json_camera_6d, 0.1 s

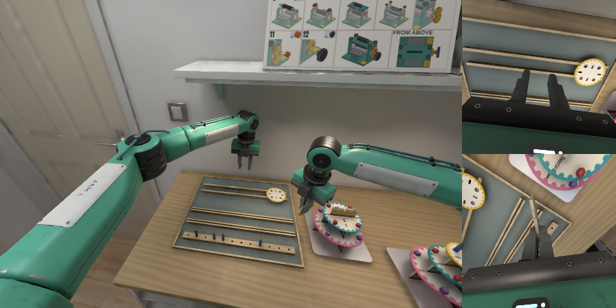R 236 171 565, -1 83 56, 56 46 -69, 3. L 59 52 766, 0 83 55, 98 11 -16, 30. Base. Camera 615, 0 -83 -55
{"right": {"position": [0.236, 0.171, 0.565], "rotation": [0.831, -0.305, 0.465, 0.556, 0.465, -0.689], "gripper": 0.003}, "left": {"position": [0.059, 0.052, 0.766], "rotation": [0.196, -0.540, 0.818, 0.981, 0.107, -0.165], "gripper": 0.030}, "base": [0.000, 0.000, 0.000]}

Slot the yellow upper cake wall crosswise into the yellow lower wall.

{"right": {"position": [0.274, 0.157, 0.552], "rotation": [0.643, -0.423, 0.638, 0.766, 0.358, -0.534], "gripper": 0.000}, "left": {"position": [0.059, 0.052, 0.766], "rotation": [0.196, -0.540, 0.818, 0.981, 0.107, -0.165], "gripper": 0.030}, "base": [0.000, 0.000, 0.000]}
